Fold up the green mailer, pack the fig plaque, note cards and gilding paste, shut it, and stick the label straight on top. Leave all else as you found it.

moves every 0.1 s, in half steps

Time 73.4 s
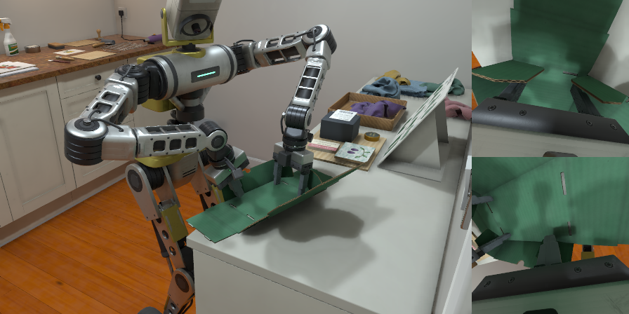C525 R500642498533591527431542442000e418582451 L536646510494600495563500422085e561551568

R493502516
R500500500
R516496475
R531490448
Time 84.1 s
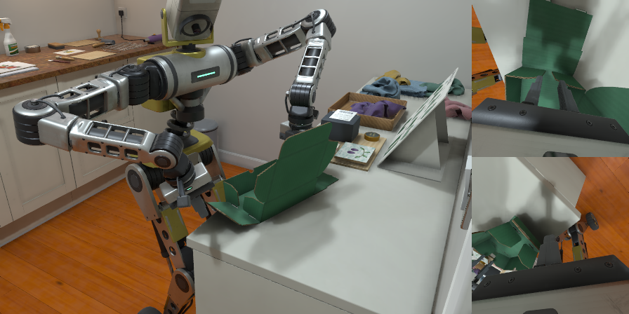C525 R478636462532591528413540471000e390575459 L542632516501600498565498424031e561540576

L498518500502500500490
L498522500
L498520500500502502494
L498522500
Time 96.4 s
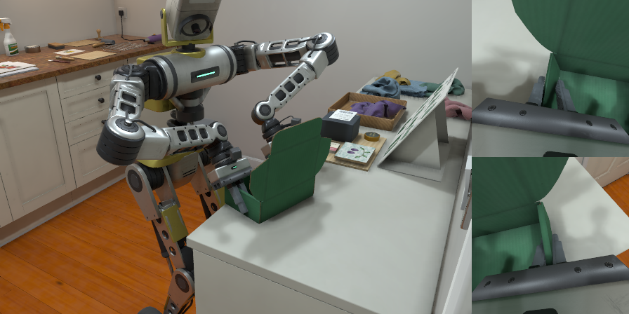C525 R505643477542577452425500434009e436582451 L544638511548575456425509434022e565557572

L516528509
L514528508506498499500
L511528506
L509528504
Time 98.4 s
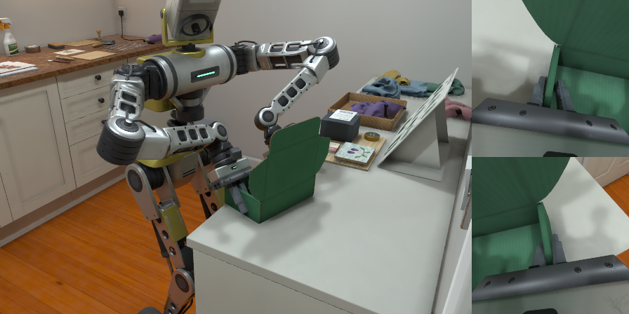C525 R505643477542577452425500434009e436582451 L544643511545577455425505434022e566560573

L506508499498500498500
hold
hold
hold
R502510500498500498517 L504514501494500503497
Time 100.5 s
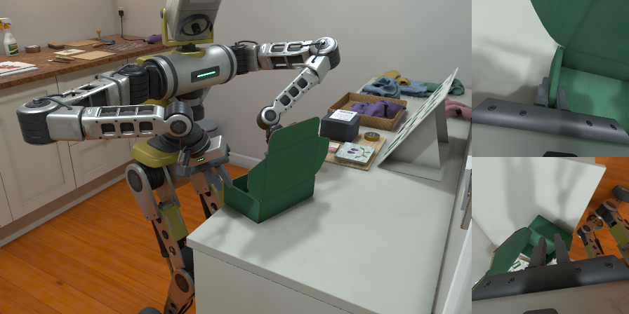C525 R491620469547585523412542522017e394574457 L544643511542577452425500434009e568561576

R491494471548532493497
R497494470548530493500
R506496466550528495497
R525500457553526498500
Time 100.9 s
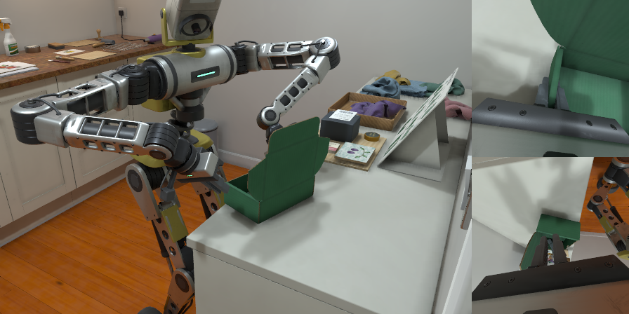C525 R490619462557571540422532554011e389575459 L544643511542577452425500434009e568561576

R541502448553522502500e548510475
R554504449554520504500
R560502461549520503497
R570508503539516503500
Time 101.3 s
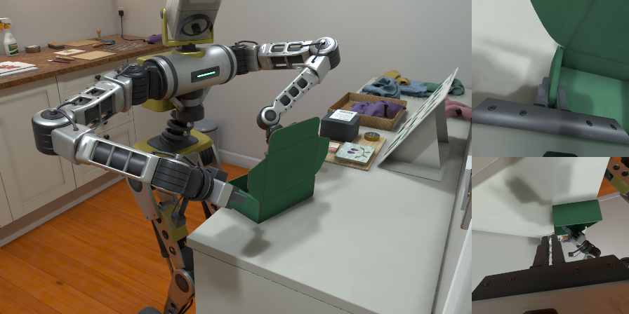C525 R502619453563554555431505573007e402578454 L544643511542577452425500434009e568561576

R571508544524510500509
R540506550
R500502535502502500515
R487502527
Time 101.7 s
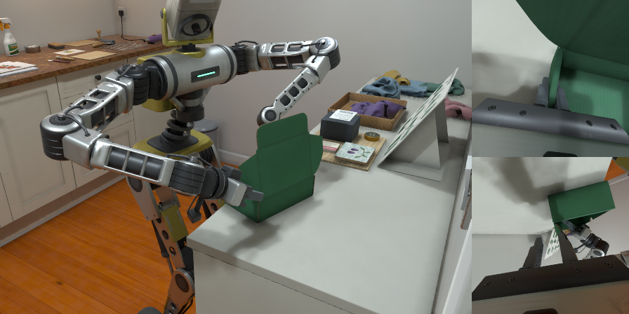C525 R508620462565550557434500575031e406581453 L544643511541577452424500435009e568561576

R496502533500500500509
R514500542
R529500548500500500496
R535500544
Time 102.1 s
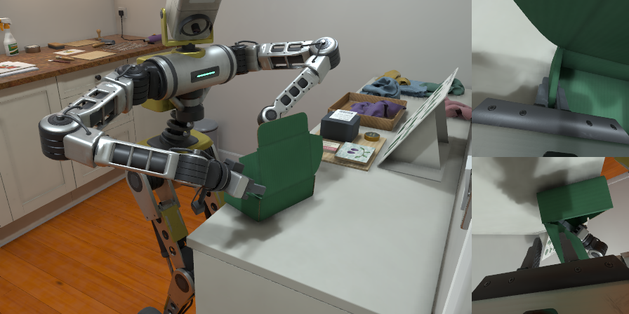C525 R511620470565550557434500575035e405580453 L544643511541577452425499434009e568561577

R533502535500500500488
R531502523
R527500515502500500490
R522500510
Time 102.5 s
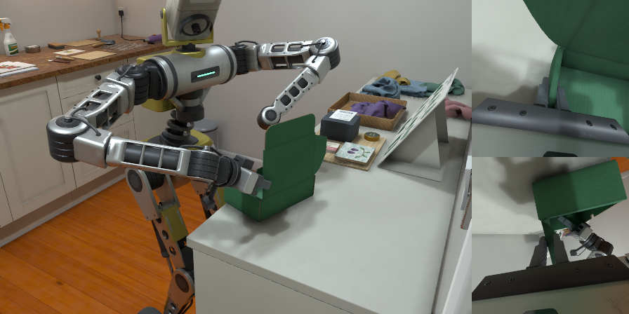C525 R516620474565550557434500575015e409581452 L544643512541577452425499434009e568561577

R518502509500498500494
R515502503
R513502502
R509502502
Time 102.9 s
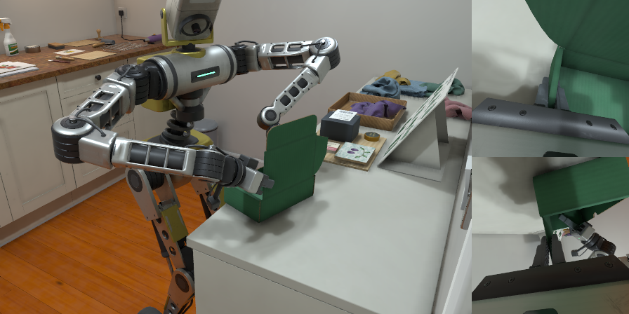C525 R518620474565550557434500575008e412582451 L544643512542577452425500434009e568561576

R502502502500500500523
R492502499
R479502494500500500517
R470500479
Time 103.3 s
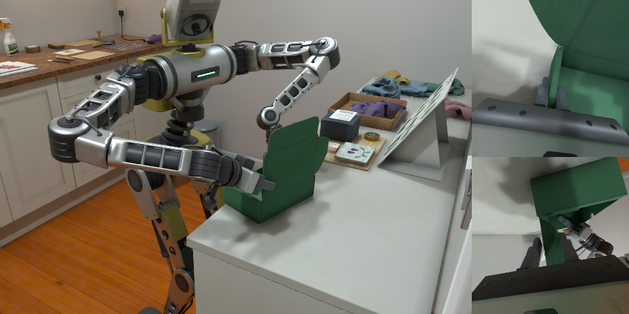C525 R515620474565550557434500575036e410582452 L544643512542577452425500434009e568561576

R466500468500500500516 L500516502498500498517
R462498470498500502500 L502510502
R458496479495500507496e465482508 L501496504500500500500
R438496485492500512500e455472512 L487464519502500502500
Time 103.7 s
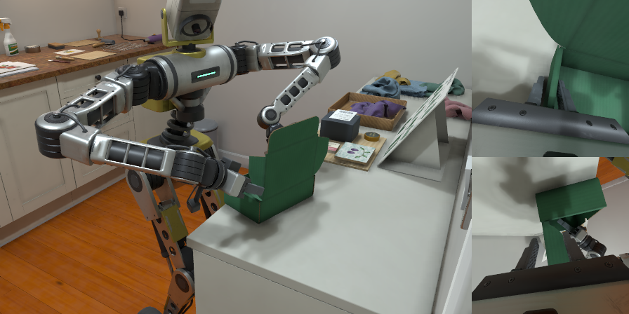C525 R506619468563554556434500575048e403580453 L544642512541578453425500434026e568560576

R419498491488500514495 L476428535505498503507
R418506519488500512500 L478406549506488513500
R431516547488498512497 L492404556508474523514
R447520556490498512500 L520426555506458533500
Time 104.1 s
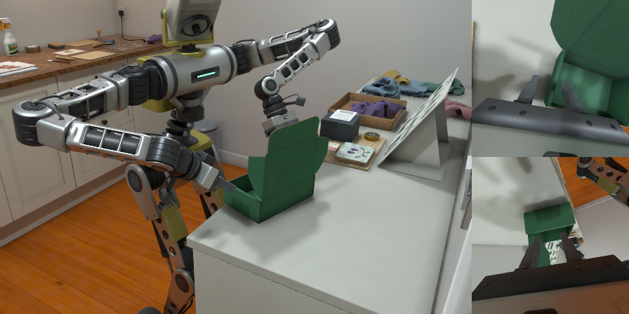C525 R490621474558564551434500575041e390575459 L541623523536585462434494425047e568548587

R460516546494500509500 L544450551503444538515
R476510527497500505500 L555462547504436542500e510496590
L559466544504436542512e505500584
L566476547503436536500
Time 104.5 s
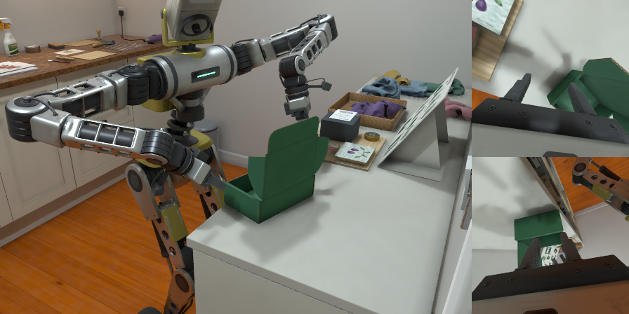C525 R486623478556567549434500575041e385574462 L553615533523595478479483404074e571546606

L573488552502432532510
L581502554503430526500
L590514557506428519510
L594520556507428517500e497516541
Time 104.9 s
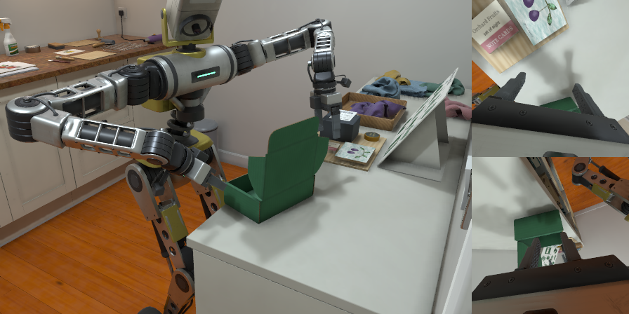C525 R486623479556567549434500575041e385574462 L571616545513599490534486407094e571552620

L594520556505428517510
L594520558505428515500
L590522557505432515506
L578518549505440513500
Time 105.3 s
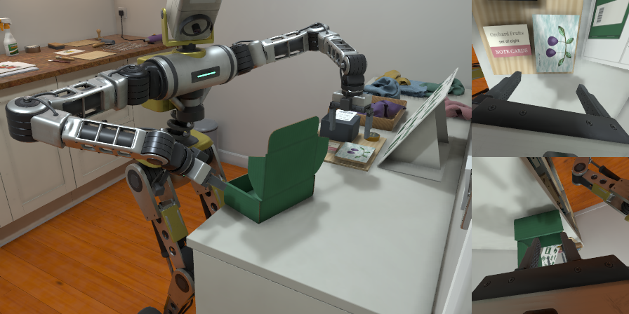C525 R486623478556567549434500575041e385574462 L590621557503600498577496436110e571556627

L564512539504452509500
L537508522503472506500
hold
hold
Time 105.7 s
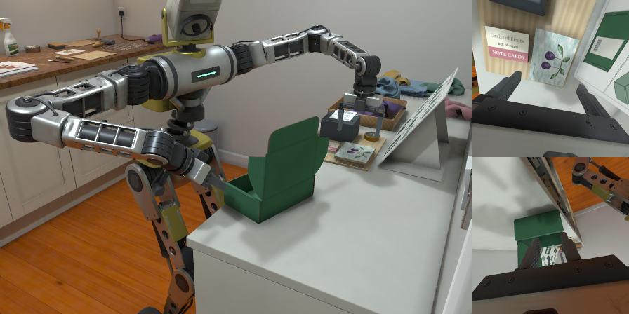C525 R486623478556567549434500575041e385574462 L597622561499600500587501451110e571558627

hold
L500500500
hold
L500498500
L498498502
hold
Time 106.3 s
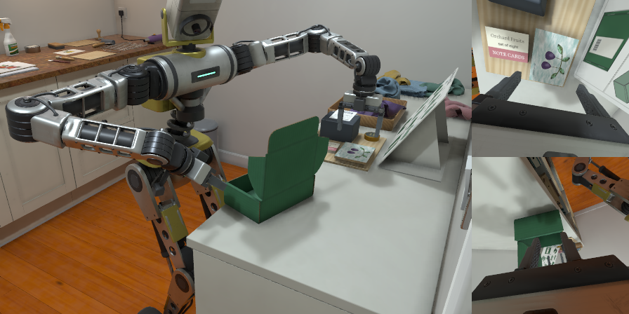C525 R486623478556567549434500575041e385574462 L597622561500600500587500451110e571558627

hold
hold
L506534513
L513566526e500520512
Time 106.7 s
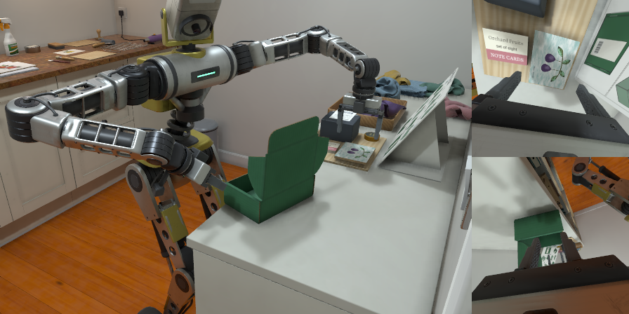C525 R486623478556567549434500575041e385574462 L597626563500600500587500451110e571559628

L511580524e501522508
L506574513e504522499
L503558506e503514495
L502538502e503506493
